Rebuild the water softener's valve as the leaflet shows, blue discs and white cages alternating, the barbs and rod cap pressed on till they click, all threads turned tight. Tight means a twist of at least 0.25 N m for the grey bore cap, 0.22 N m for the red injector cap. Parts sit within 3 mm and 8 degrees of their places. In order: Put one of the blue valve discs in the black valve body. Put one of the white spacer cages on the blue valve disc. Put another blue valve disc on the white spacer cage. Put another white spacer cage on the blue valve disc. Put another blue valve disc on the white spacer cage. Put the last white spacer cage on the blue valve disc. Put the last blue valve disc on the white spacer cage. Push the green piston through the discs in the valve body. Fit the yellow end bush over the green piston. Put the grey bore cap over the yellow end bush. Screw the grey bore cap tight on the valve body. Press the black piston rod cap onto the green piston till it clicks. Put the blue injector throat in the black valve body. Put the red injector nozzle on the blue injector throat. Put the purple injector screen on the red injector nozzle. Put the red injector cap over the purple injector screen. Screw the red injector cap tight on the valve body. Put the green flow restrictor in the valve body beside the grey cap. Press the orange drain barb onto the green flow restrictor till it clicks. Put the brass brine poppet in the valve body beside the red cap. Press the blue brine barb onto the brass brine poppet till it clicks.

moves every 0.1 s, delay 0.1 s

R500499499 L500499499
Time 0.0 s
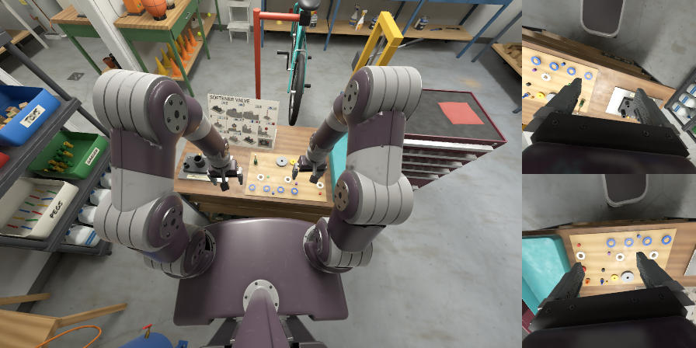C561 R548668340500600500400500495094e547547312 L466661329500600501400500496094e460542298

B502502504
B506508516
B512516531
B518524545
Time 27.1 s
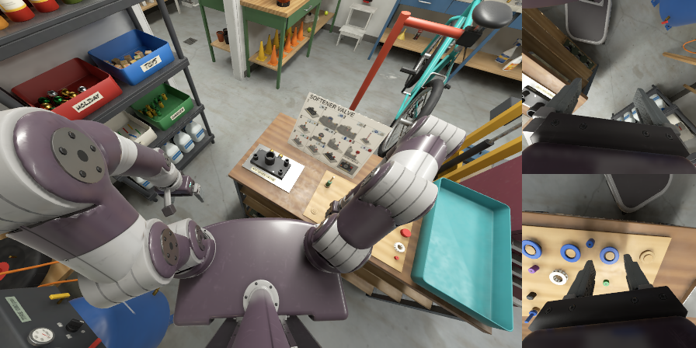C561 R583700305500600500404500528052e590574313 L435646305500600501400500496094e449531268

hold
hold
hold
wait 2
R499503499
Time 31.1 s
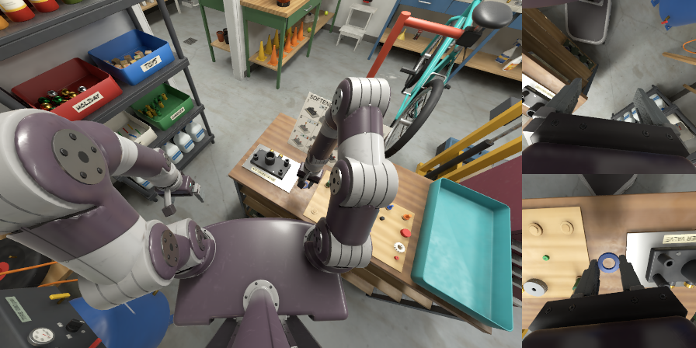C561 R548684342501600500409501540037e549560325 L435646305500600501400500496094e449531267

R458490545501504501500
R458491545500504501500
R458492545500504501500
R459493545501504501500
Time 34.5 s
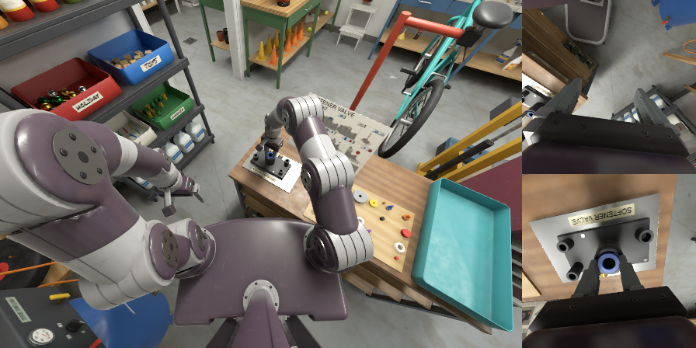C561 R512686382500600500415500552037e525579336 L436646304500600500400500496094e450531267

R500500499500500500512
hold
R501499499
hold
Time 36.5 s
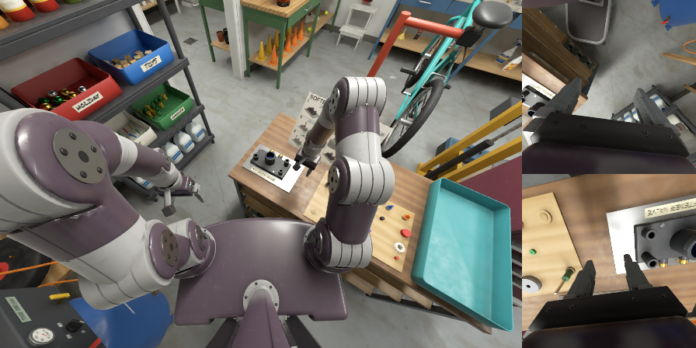C561 R554681351499600500415499552052e552560325 L436646305500600500400500496094e450531267

R549506462
R549508462
R549510461
R549511462
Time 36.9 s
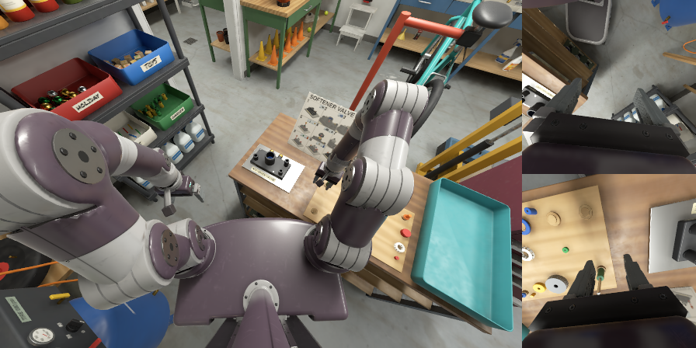C561 R572684337499600500415499552052e564560322 L435646305500600500400500496094e449531267

R549512462
R548512462
R548512462
R548513462
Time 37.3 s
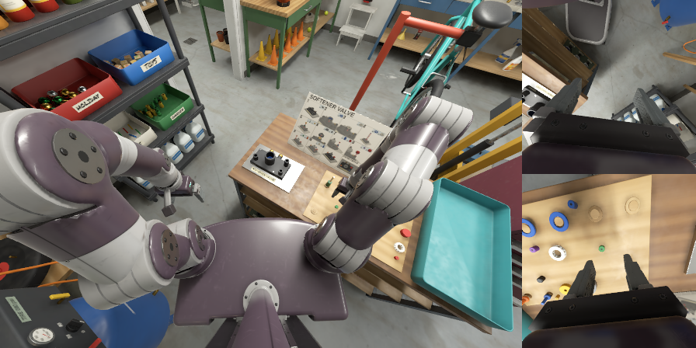C561 R595690320499600500415499552052e587565311 L435646305500600501400500496094e449531268

R547512464
R544511467501500499500
R535513474
R524516481
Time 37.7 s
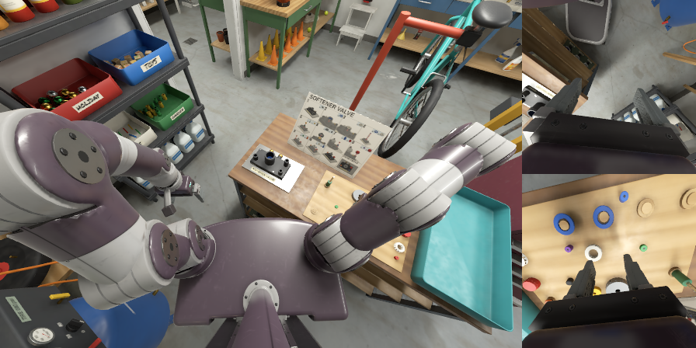C561 R612695307499600500415499552052e600569302 L435646305500600501400500496094e449531268

R513516489
R505514496
R501508499
hold
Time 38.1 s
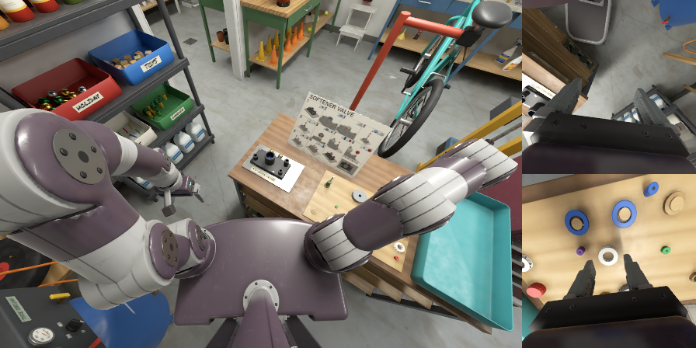C561 R617702304499600500415499552052e606575298 L435646305500600501400500496094e449531268

hold
hold
hold
hold
R498499501
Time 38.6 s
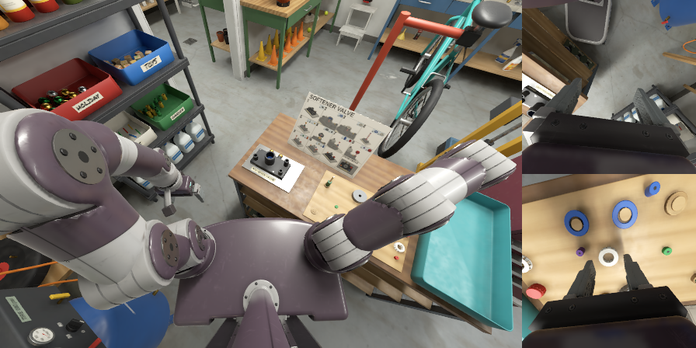C561 R617702303500600500415500552052e606576298 L435646305500600501400500496094e449531268

hold
hold
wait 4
R499503499
R500507498
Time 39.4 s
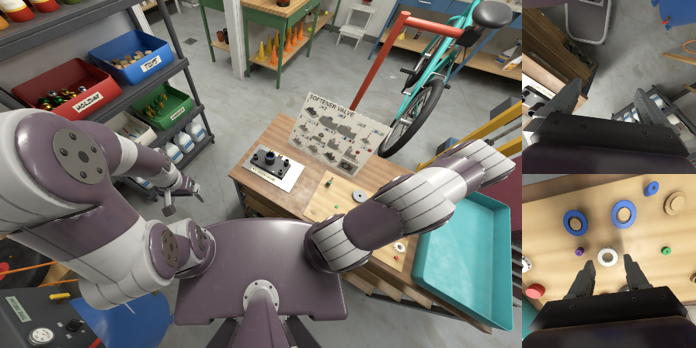C561 R617702304500600500415500552052e606577298 L435646305500600501400500496094e449531268

R500511498
R500514498
R500512498
R499508499
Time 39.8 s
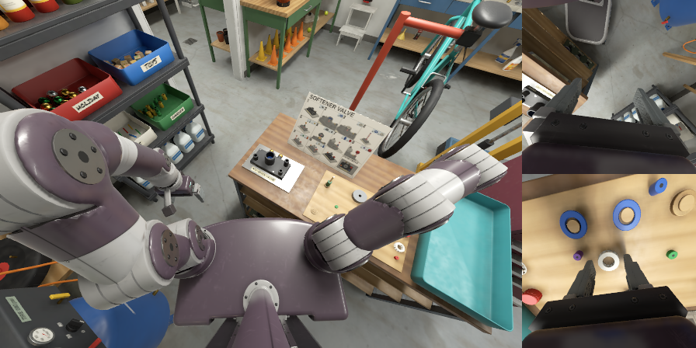C561 R617707303500600500415500552052e608582298 L435646305500600501400500496094e449531268

hold
R499501500
hold
R499499499500500500484
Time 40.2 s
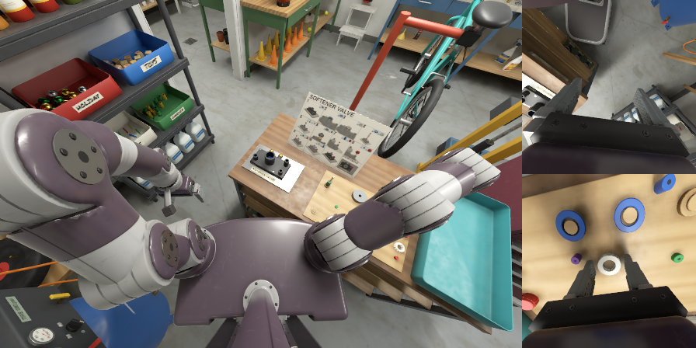C561 R617709303500600500415500552052e607583298 L435646305500600501400500496094e449531268

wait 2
R499499500
hold
R499499500500500500496
hold
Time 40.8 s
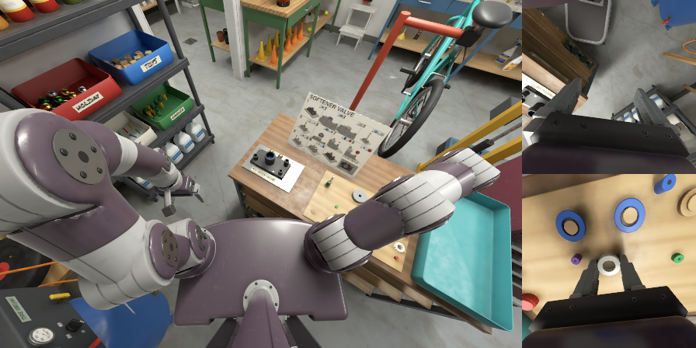C561 R617709303500600500415500552039e607583298 L435646305500600501400500496094e449531268

hold
R498493500
R496486502
R488481508
R478480516
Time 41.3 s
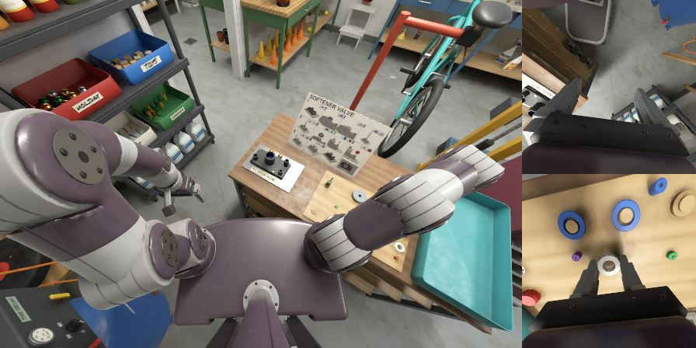C561 R615704305500600500415500552039e605578300 L435646305500600501400500496094e449531268

R466481525
R458481532
R453481536
R452480538500500500500
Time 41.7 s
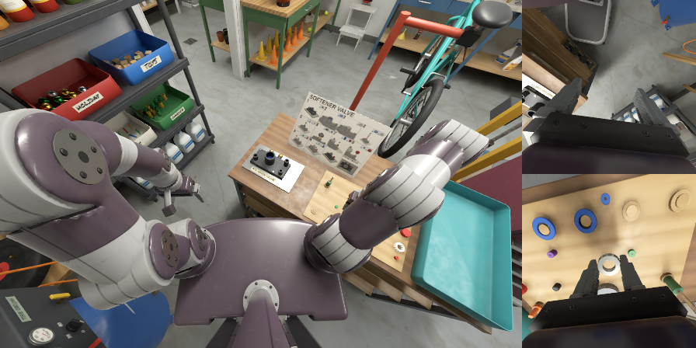C561 R600698315500600500415500552039e596572308 L435646305500600501400500496094e449531268

R452480539
R452480540
R452480540
R451480540500500502500e452484515
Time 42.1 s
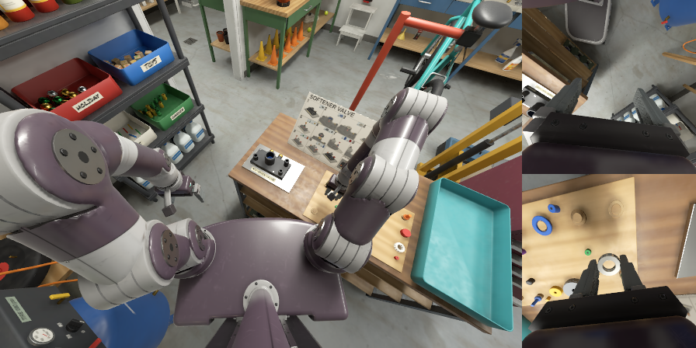C561 R577689332501600500415501552039e572563325 L435646305500600501400500496094e449531267

R451482541 Le500501500
R451482541
R447487540
R447492539
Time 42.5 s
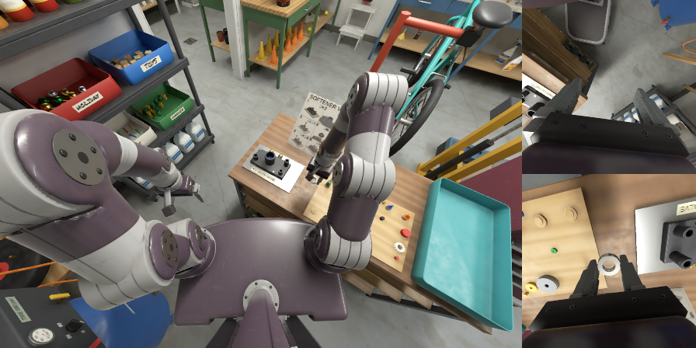C561 R556683349501600499415501553039e553559328 L436646305500600500400500496094e450531267

R448492539
R448492539
R448493539
R448493538
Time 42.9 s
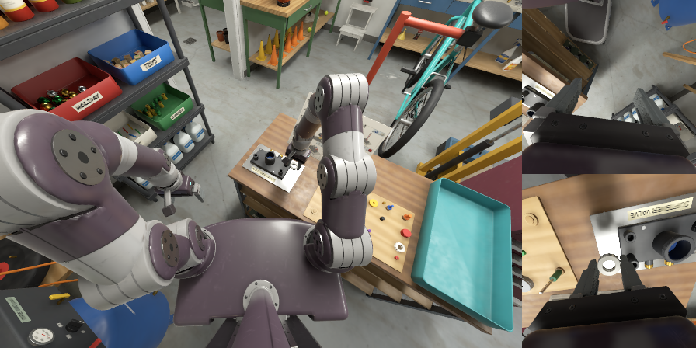C561 R534679366501600499415501553039e537562331 L436646305500600500400500496094e450531267

R451493536
R455494534
R464499527
R475505518
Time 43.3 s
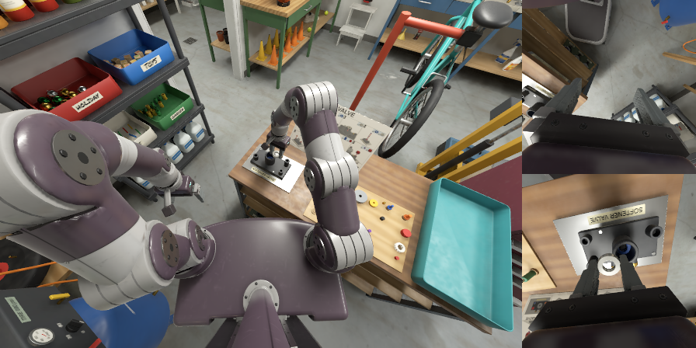C561 R515677379501600499415501553039e527570333 L436646305500600501400500496094e450531267

R487511510
R495513504
R499508501
hold
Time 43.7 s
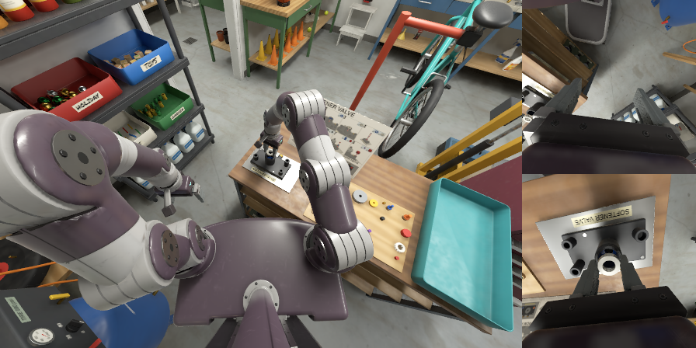C561 R511682382500600500415501553039e525575335 L436646304500600501400500496094e450531267

hold
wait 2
R502499499
hold
hold
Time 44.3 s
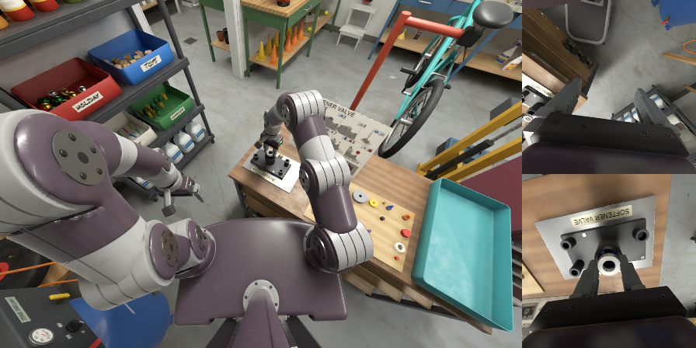C561 R512682382500600500415500553039e525575335 L436646305500600500400500496094e450531267

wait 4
R501505498
R501509497
R500510498
R500508499
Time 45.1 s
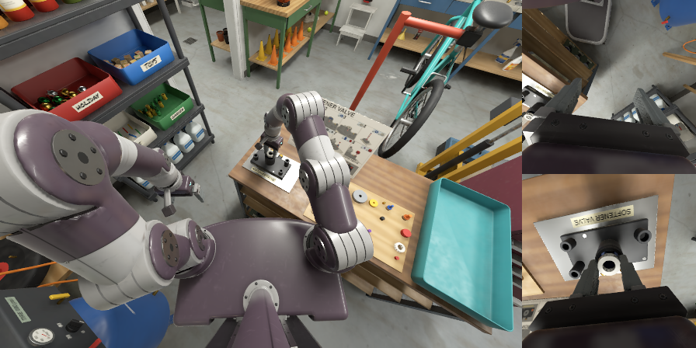C561 R512685382500600500415500553039e525577336 L436646305500600500400500496094e450531267

hold
R501500499
hold
hold
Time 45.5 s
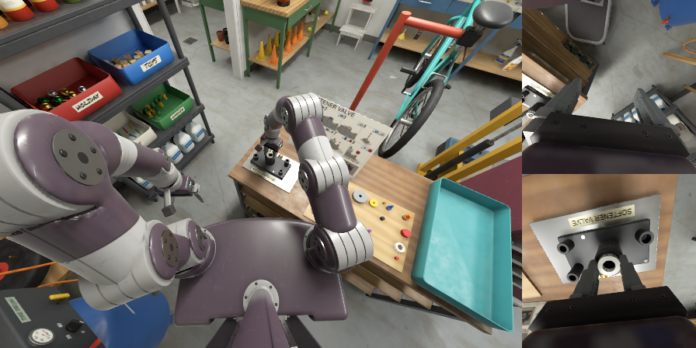C561 R512686382500600500415500553039e525578336 L436646304500600500400500496094e450531267

R500499499500500500510
hold
hold
hold
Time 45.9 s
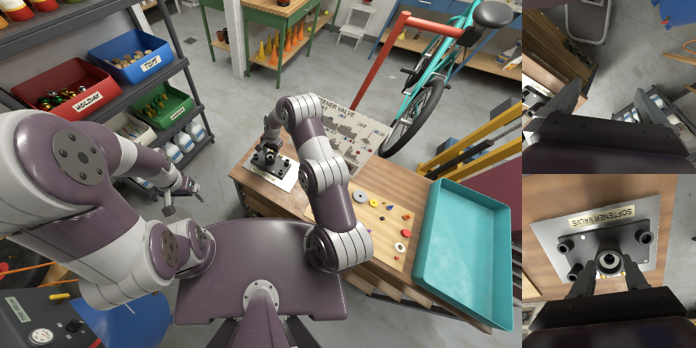C561 R511686382500600500415500553049e524578336 L436646305500600500400500496094e450531267

hold
hold
R501494499
R501487498500500500503
R503483496
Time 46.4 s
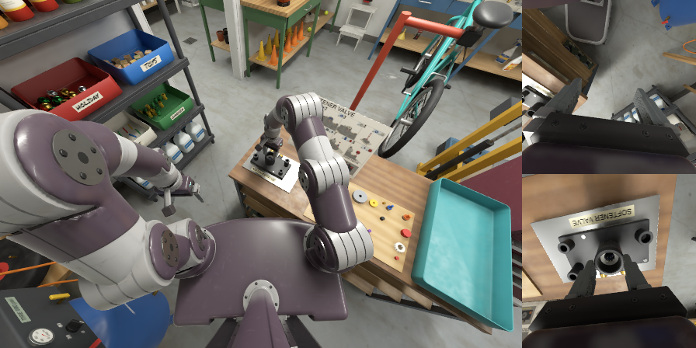C561 R512685382500600500415500553049e525578336 L436646304500600500400500496094e450531267

R507484493
R513489487
R518495481
R520498480
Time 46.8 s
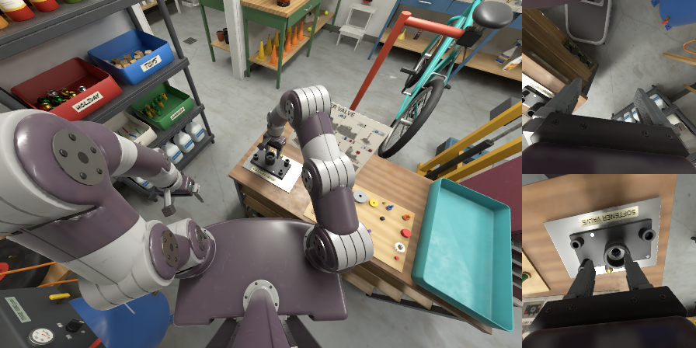C561 R515680378500600500415500553052e527571334 L436646305500600500400500496094e450531267

R519499481
R518499481
R520500479
R527500472
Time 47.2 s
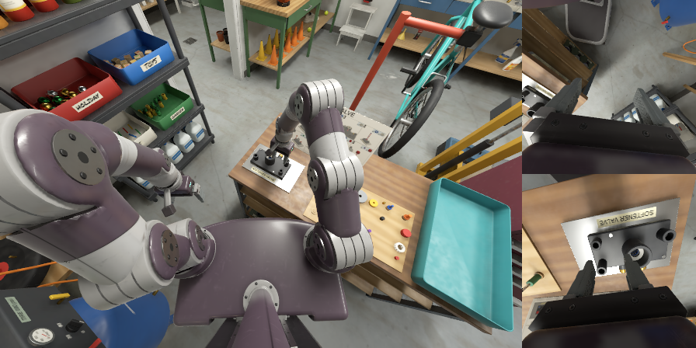C561 R523680370500600500415500552052e531566332 L436646305500600500400500496094e450531267

R536500464
R541500459
R543501456
R543502455
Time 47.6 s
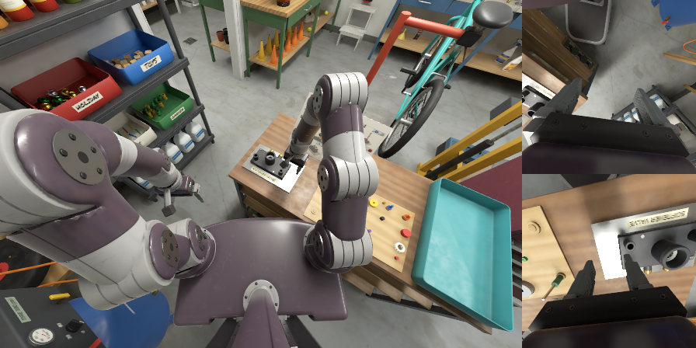C561 R541680353499600500415499552052e542558327 L436646305500600500400500496094e450531267

R543502455
R543504456
R543506456
R542508456
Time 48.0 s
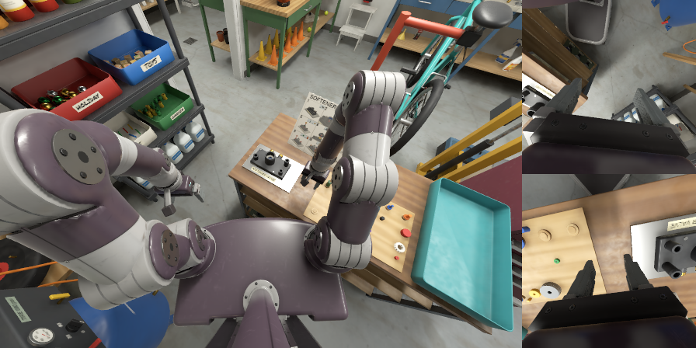C561 R557682337500600500415500552052e553556325 L436646305500600500400500496094e450531267

R541510455
R541511457
R542511457
R542511457
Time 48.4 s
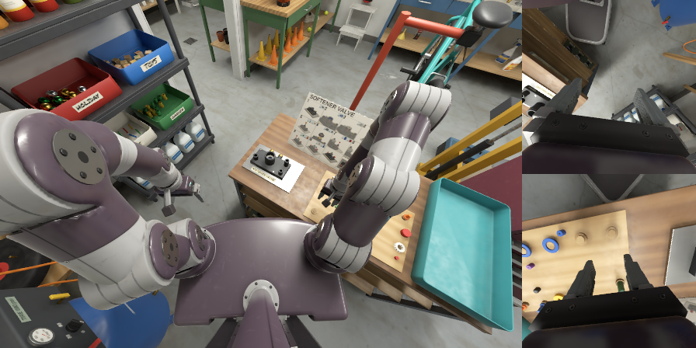C561 R575687318499600500415499552052e573559320 L435646305500600500400500496094e449531267

R541511457
R539511459
R536511463
R528514471
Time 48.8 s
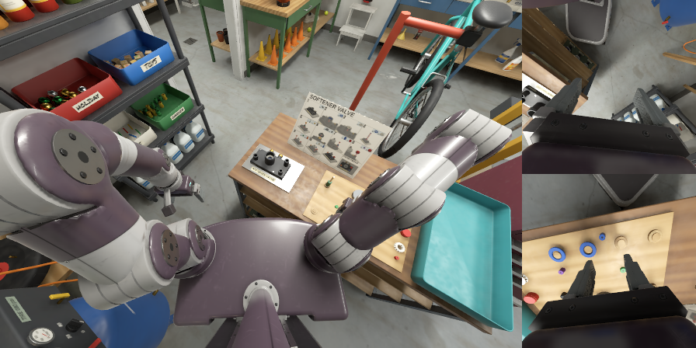C561 R594692299499600501415499552052e599566302 L435645305500600501400500496094e449531268

R520516480
R511516489
R504514496
R501508500
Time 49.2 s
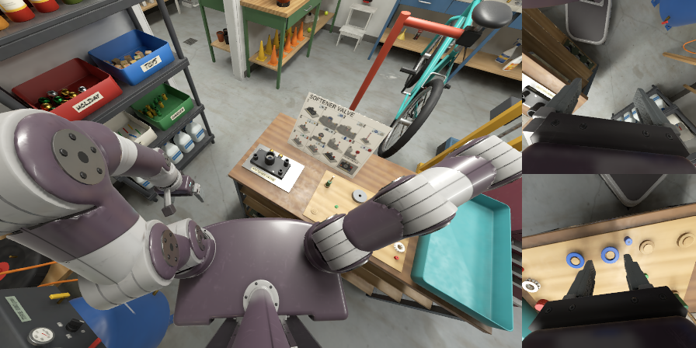C561 R600698293499600500415499552052e606571297 L435645305500600501400500496094e449531268

hold
hold
hold
hold
hold
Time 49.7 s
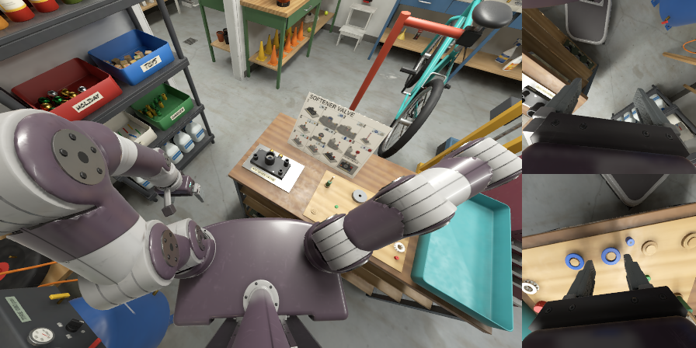C561 R600700293500600500415500552052e607573297 L435645305500600501400500496094e449531267

R498500500
R498499501
hold
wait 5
R499503500
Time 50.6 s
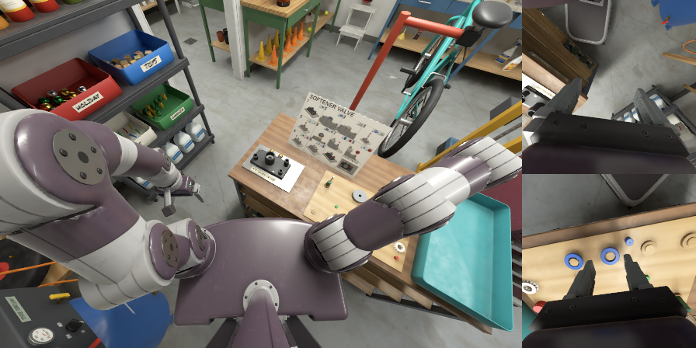C561 R600700294500600500415500552052e606573297 L435645305500600501400500496094e449531267

R499508500
R498513500
R499516500
R499514500
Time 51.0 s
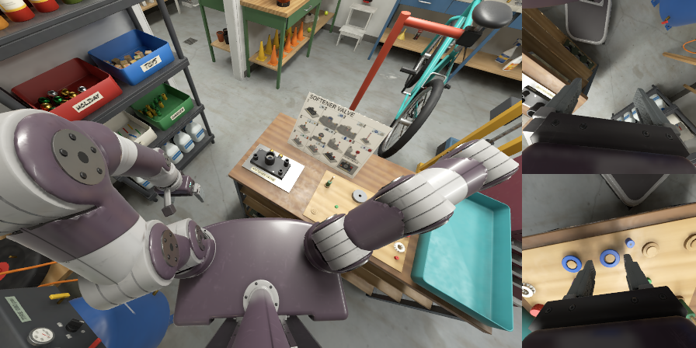C561 R600704294500600500415500552052e608579299 L435645305500600501400500496094e449531267

R499509500
hold
hold
R499499499500500500483
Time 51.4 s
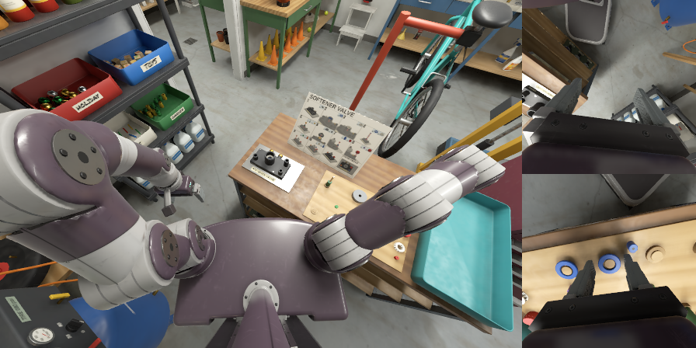C561 R600708294500600500415500552052e609582299 L435645305500600501400500496094e449531267

hold
hold
hold
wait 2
R500493500
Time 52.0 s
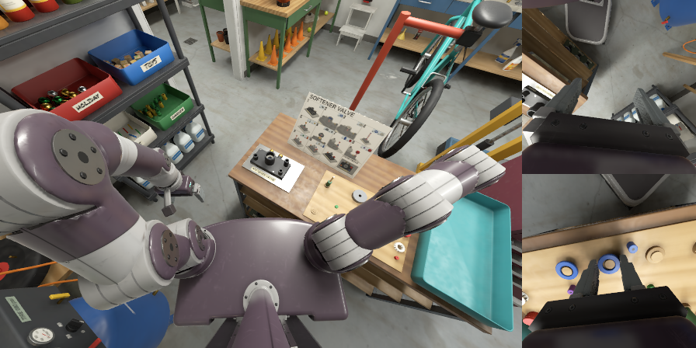C561 R600708294499600500415500552039e609582299 L435645305500600501400500496094e449531267

R499485501
R496478503
R491474508
R482477518
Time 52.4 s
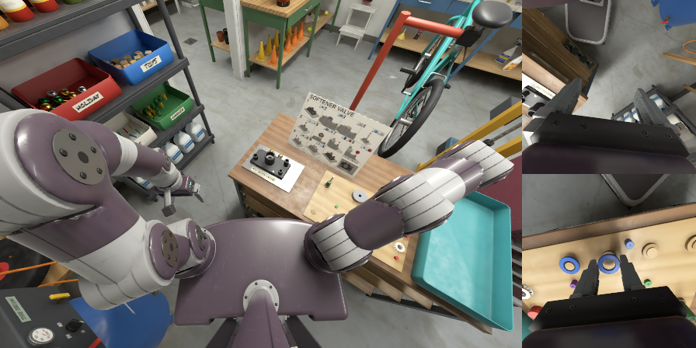C561 R598701295500600500415500553039e605573300 L435645305500600501400500496094e449531268

R472483528
R464486536
R458486542501500500500
R456485544
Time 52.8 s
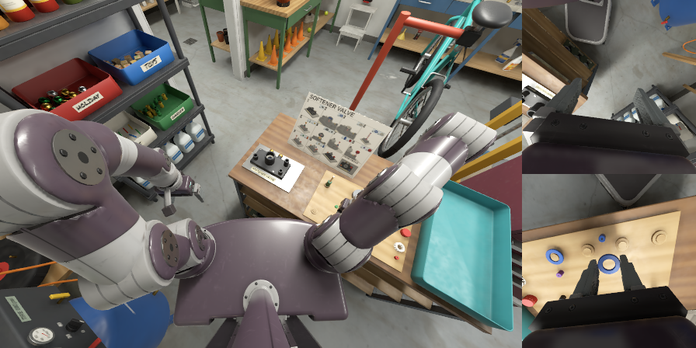C561 R586693307501600499415501553039e586566315 L435645305500600501400500496094e449531267

R455485544
R455485544
R456485544
R456486545
